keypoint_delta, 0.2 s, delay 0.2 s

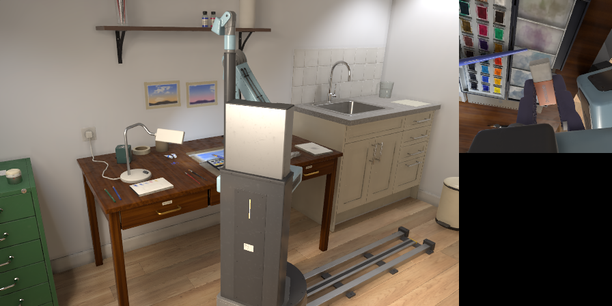R 52 624 1849, 9 99 11, 82 -1 -57, 21. Base. Camera 731, 0 33 94, 100 -1 0

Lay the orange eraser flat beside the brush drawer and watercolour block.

R500500500507500495491500506 B489507645
